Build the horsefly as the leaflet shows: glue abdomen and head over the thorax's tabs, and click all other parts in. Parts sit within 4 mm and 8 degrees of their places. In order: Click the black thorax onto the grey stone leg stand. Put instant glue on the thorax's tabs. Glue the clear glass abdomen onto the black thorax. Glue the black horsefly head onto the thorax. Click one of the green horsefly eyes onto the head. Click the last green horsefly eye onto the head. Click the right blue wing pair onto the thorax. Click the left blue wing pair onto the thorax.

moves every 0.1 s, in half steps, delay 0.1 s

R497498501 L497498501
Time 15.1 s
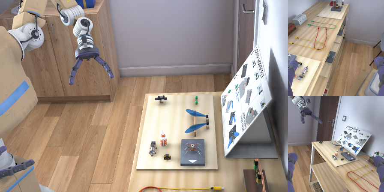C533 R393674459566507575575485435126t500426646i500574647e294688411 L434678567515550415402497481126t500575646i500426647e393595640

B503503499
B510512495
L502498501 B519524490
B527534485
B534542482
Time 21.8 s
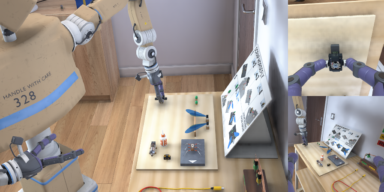C533 R427674468573507568568485428126t500426646i500574647e324688429 L497746629521598497512500599032t500524645i500476646e475623644

L499454496
L503440478499500497500
L515436454493504496500
L537448426483528488500e496468488
L558462401473554480500e497496501
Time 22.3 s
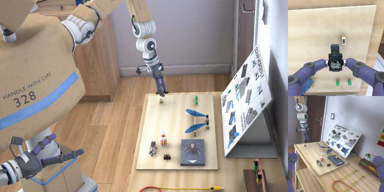C533 R427674468573507568568485428126t500426646i500574647e324688429 L499735624523597496513502599032t500524645i500476646e474613641

L572474385466566470500e498530518
L577484374464566461500e501562530
L572488370471562459500e509580524
L562488371481558462500e508590521
L542490385495550471500
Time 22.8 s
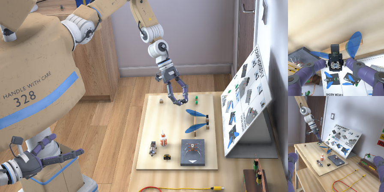C533 R427674468573507568568485428126t500426646i500574647e324688429 L520729590535581453568512572032t500524645i500476646e474622644

L525490399507542479500
L515490416515536486500e486644510
L505488434520530492500e497644482
L494488435523530499500
L490490440525530502500t500471487
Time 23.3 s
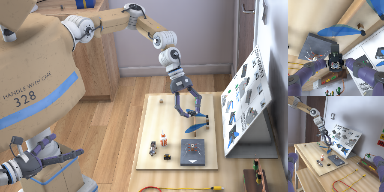C533 R427674468573507568568485428126t500426646i500574647e324688429 L526727568529581448589498546032t500524645i500476646e473653646

L491490438527530502500
L489494437528534505500
L484496434531540508500e564504378
L482498433533544509500e568460377
L487500439529540508500e557444386
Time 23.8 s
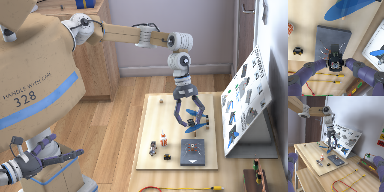C533 R427674468573507568568485428126t500426646i500574647e323688429 L522727550509593464599495511032t500524645i500476646e487666622

L494506448523532506500e538452397
L498514455513522504500e522472415
L502524463508510503500e509490435
L502534475e504498457
L500538487e501502477
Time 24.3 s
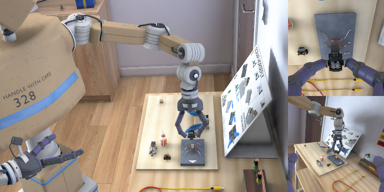C533 R426674467573507568568485428126t500426646i500574647e323688429 L522732537497597478599500489032t500524645i500476646e496657599

L499528497e502502488
hold
hold
hold
hold
hold
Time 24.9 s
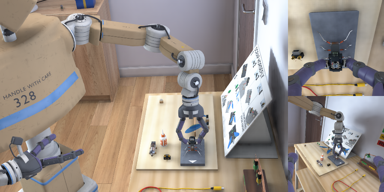C533 R426674467573507568568485428126t500426646i500574647e323688429 L522737537498597478599500489032t500524645i500476646e496657596

hold
L497498503
hold
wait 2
L498502499502498501500i500544476
L498506499
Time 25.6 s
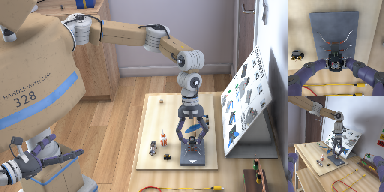C533 R426674467573507568568485428126t500426646i500574647e323688429 L522737537498597478599500489032t500524645i500476646e496657597

L498510499
L497512501
L497512501
L497510501500500500500
L498510499
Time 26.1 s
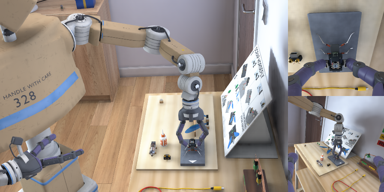C533 R426674467573507568568485428126t500426646i500574647e323688429 L522740536498598479600500490032t500524645i500476646e496658595

L497510501
L497512501
hold
hold
L497510501
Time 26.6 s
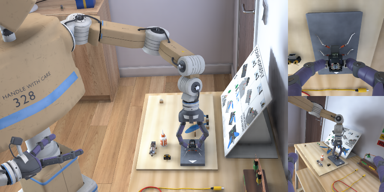C533 R426674467573507568568485428126t500426646i500574647e323688429 L522741536498598478600500490032t500524645i500476645e496659594

L497512501
hold
hold
Lt500470486
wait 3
L497506503t500478492i500533487
L496500505t500493498i500511498
L497498503t500501500i500499500
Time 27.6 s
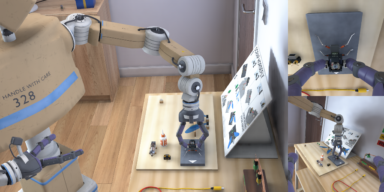C533 R426674467573507568568485428126t500426646i500574647e324688429 L522741536498598478600500490032t500524645i500476645e496659594

L497492503t500503500i500497500
L497474503t500504500i500496500
L494456504499498502500t500500499i500500499
L487452515496488507500t500499500i500501500e507470523
L479462525493474515500t500500501i500500501e503472541
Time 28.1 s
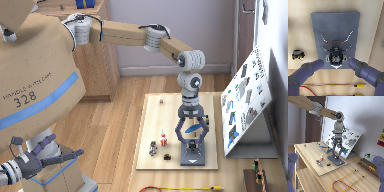C533 R427674467573507568568485428126t500426646i500574647e323688429 L521735537497597478600501492039t500528645i500472646e496657596

L479476527489454526500t500501501i500499501e501482542
L484488524487438538500t500502501e493500540
L485496520487432544500i500499500e491510535
L484498522489432547500
L484498524493434548500
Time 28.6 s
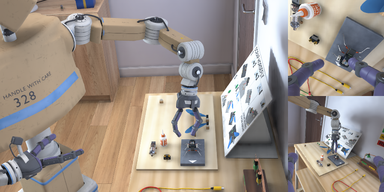C533 R427674467573507568568485428126t500426646i500574647e323688429 L516731543483592464587531538041t500529646i500472646e496654607

L481500525494436551500
L479502527497438554500
L478504529500438559500
L478504529501440559500
L478504529505442563500e496512507
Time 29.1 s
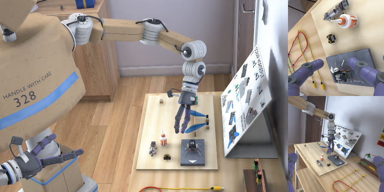C533 R426674468573507568568485428126t500426646i500574647e323688429 L511732549468578446529562573042t500529646i500471646e492659615

L477502526506448565500e499504496
L479502525508450566500e502506488
L480504523511454569500e506504475
L478506522514456572500e510506463
L480506521516460573500e510514444
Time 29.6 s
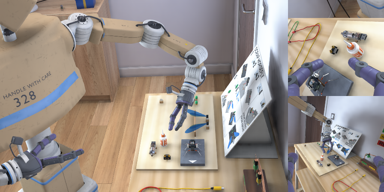C533 R427674468573507568568485428126t500426646i500574647e323688429 L506733555454558433455551574042t500529646i500471646e492661615

L481506519517464571500e506524437
L483506520518470567500e499530445
L481510519517476558500
L479520518509488537500
L480530516
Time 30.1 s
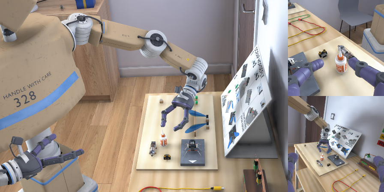C533 R427674468573507568568485428126t500426646i500574647e323688429 L502736560446539425420502560042t500529646i500471646e492667603

L489520509
hold
hold
hold
L494502494500498500500
L488510485
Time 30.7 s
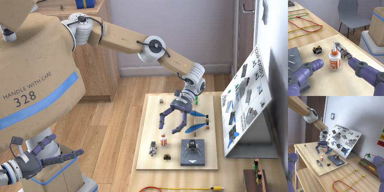C533 R427674468573507568568485428126t500426646i500574647e323688429 L501740562445537425420500559042t500529646i500471646e490671602

L484516478
L481518475503500499500
L482516477
L485512482t500494500i500506500
L489506490t500499500i500502500
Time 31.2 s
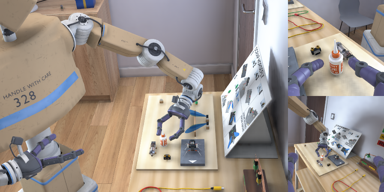C533 R427674467573507568568485428126t500426646i500574647e323688429 L497744556446538425419500559042t500529646i500471646e489674599

L494502494t500495499i500507499
L494500498t500495500i500505500
Lt500496500
Lt500496501i500504501
Lt500499500i500501500
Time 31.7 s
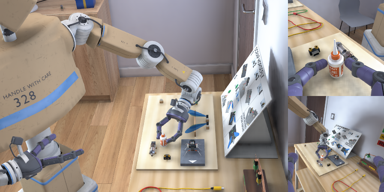C533 R427674468573507568568485428126t500426646i500574647e323688429 L496746555446538425419500559027t500522646i500478646e489676598

Lt500496499i500506498
Lt500493498i500510497
L498494499t500493498
L498476499
L500454500499498497500i500509497
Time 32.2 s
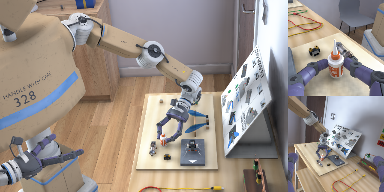C533 R427674468573507568568485428126t500426646i500574647e323688429 L496745555446538425419500559022t500520646i500481646e489675598

L509444499493498489500
L518448497486498479500e506474544
L514462496483498473500e493490559
L507478498482498471500e478508566
L504486501483498467500e467522573
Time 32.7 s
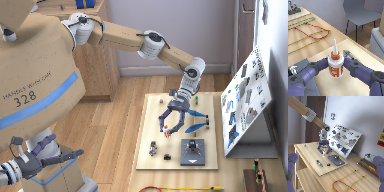C533 R427674468573507568568485428126t500426646i500574647e323688429 L500735554454539420419518556022t500520646i500481646e490670609

L506488502484496465500e458522575
L508486501482494458500e450518582
L513482498476492444500e436514592
L518480497475490429500
L522476497478490419500
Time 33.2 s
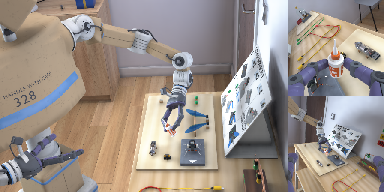C533 R427674468573507568568485428126t500426646i500574647e323688429 L503733554470541414430552549022t500520646i500481646e478674630

L527476496482490414500
L527478494488490414500
L525478494493490413500
L525480494499490413500
L523482495505488413500
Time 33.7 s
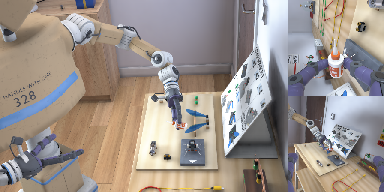C533 R427674468573507568568485428126t500426646i500574647e324688429 L512727553512539409492592538022t500520646i500481646e462675645

L521484494511486415500
L518488496518484415500
L516490495523484417500
L515494494526484427500
L516500495522486446500
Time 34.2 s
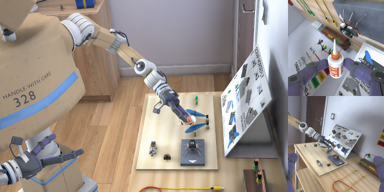C533 R426674468573507568568485428126t500426646i500574647e324688429 L519724552549530418550566555022t500520646i500481646e450681648

L518508496516490465500
L514522496508496482500
L507528498
L501518498
L498504499
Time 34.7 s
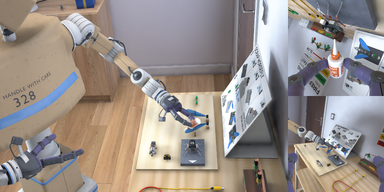C533 R427674467573507568568485428126t500426646i500574647e324688429 L523729551560526424560548564022t500520646i500481646e446688643

hold
hold
L512498489
L528498478
L540500469500498500500
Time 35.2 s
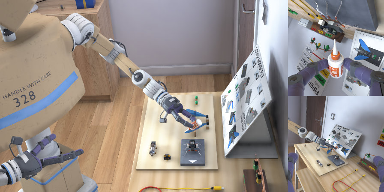C533 R426674468573507568568485428126t500426646i500574647e324688429 L525729549560526424560548564022t500520646i500481646e447689642

L543500466
L531504470
L517506480
L501510492
L489510501
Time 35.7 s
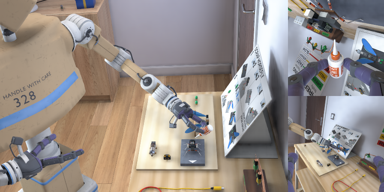C533 R427674467573507568568485428126t500426646i500574647e324688429 L534731543561526425559548564022t500520646i500481646e453694633

L484510505
L484510503
L491506503
L497498501498500499500
L509486499
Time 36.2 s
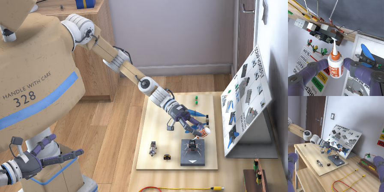C533 R426674467573507568568485428126t500426646i500574647e324688429 L531734543560526425560548564022t500520646i500481646e451695633

L520476492
L522472478
L517476461
L503486453
L490496453
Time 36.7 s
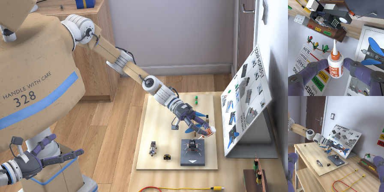C533 R427674468573507568568485428126t500426646i500574647e324688429 L536729537561525424560548564022t500520646i500481646e455695630

L483504469
L482508485
L482512498
L482512503
L484512503
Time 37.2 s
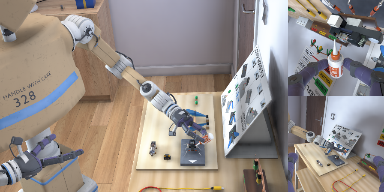C533 R426674468573507568568485428126t500426646i500574647e323688429 L532731531560525425560548564022t500520646i500481646e454698625

L484510503
L491506503
L495498503
L504492499
L509486499
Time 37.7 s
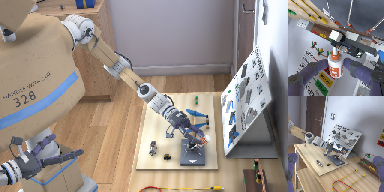C533 R426674467573507568568485428126t500426646i500574647e324688429 L530733531560525425560548564022t500520646i500481646e452699625

L511484497
L511486497
L506490500
hold
L499496502
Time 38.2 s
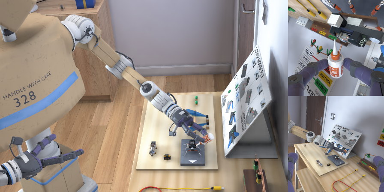C533 R427674467573507568568485428126t500426646i500574647e324688429 L533731531561525425560548564022t500520646i500481646e454699625

hold
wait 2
L492476504
L489460507499500504500
L480464516491506522500
L473478525480510542500
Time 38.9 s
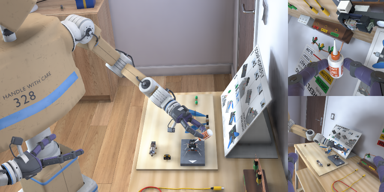C533 R426674467573507568568485428126t500426646i500574647e324688429 L531726532559526424558551563022t500520646i500481646e454697627

L473492525474514561500
L475498523473516575500
L475502525477516583500
L472506529482514585500
L467508531488512587500
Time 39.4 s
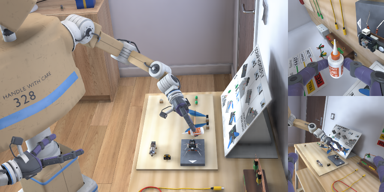C533 R427674467573507568568485428126t500426646i500574647e324688429 L523726538530536411520589542022t500520646i500481646e460688635

L467508531494512589500
L467510531500512589500
L465512530505512588500
L465514530513510589500
L466512527517510583500
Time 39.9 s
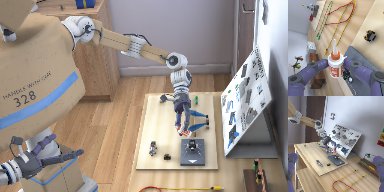C533 R427674468573507568568485428126t500426646i500574647e324688429 L514730545490541409453579540022t500520646i500481646e471681632

L474506521518508565500
L481500513516506547500
L483500507515506537500
L485502508514504534500e544464430
L489502507515504532500e535464440
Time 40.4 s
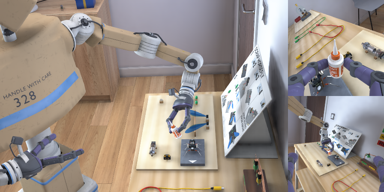C533 R427674468573507568568485428126t500426646i500574647e323688429 L508732549465541416425541552022t500520646i500481646e486673615

L491504510520504536500e528468448
L489506509523506539500e519478454
L483510513525506540500e509494453
L477520518518504529500e499514466
L475534519510502514500
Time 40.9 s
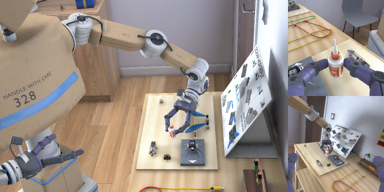C533 R427674468573507568568485428126t500426646i500574647e323688429 L505734552447539425419504559022t500520646i500481646e493666602

L480544515
L489544507
L494530500500500500500
L496516499
L497508501
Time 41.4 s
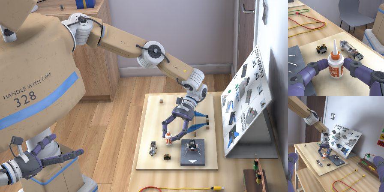C533 R427674468573507568568485428126t500426646i500574647e323688429 L501744555445539426420499560022t500520646i500481646e489675597

L497504501
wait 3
Lt500497499i500504499
L497496501t500499500i500501500
L497494501t500502500i500498500
L497488501t500504500i500496500
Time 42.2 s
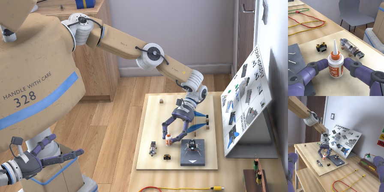C533 R427674468573507568568485428126t500426646i500574647e323688429 L502746555445539426420499560023t500520646i500480646e488676596

L498468499t500509500i500491500
L496448501t500501500i500499500
L487432500499500497500t500498500i500502500
L479430499499506489500t500496500e513446561
L477448501499524466500t500498500e503448579
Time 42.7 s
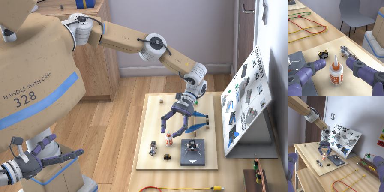C533 R427674467573507568568485428126t500426646i500574647e323688429 L501737554446539426419500559031t500524646i500476646e492668603

L481470500499540441500e495452578
L484484497498550430500e497456554
L487488496498554430500
L485490495499560434500
L485490495501564439500
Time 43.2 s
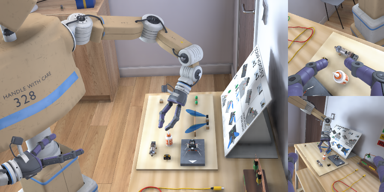C533 R426674468573507568568485428126t500426646i500574647e323688429 L497731555448562442447530579027t500522646i500478646e491656620

L482492496506568445500
L480494496507572447500
L478496495509576453500e520472452
L478496495513578460500e521458435
L478496495516580465500e523448419
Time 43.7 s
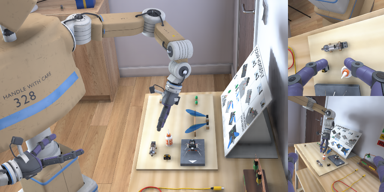C533 R427674468573507568568485428126t500426646i500574647e323688429 L493730554464590476529535589027t500522646i500478646e494648615

L480498496518580470500e519440403
L480502496523582474500e511442384
L484502497526580479500e498458377
L484502499530582487500e489474374
L482506498532580492500e473480365
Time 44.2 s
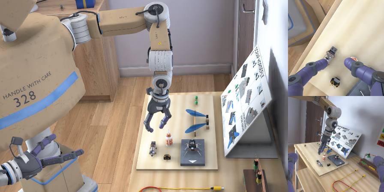C533 R426674467573507568568485428126t500426646i500574647e323688429 L489731554485598514589507545027t500522646i500478646e498635590

L480514498533572496500
L480526498530560499500
L483538501518536502500
L489544503
L495532503
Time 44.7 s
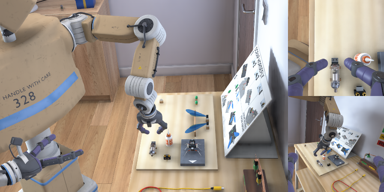C533 R426674467573507568568485428126t500426646i500574647e323688429 L485737553504591542599501489027t500522646i500478646e492636562

hold
hold
hold
L497514503499500497500
L497530503499498496500
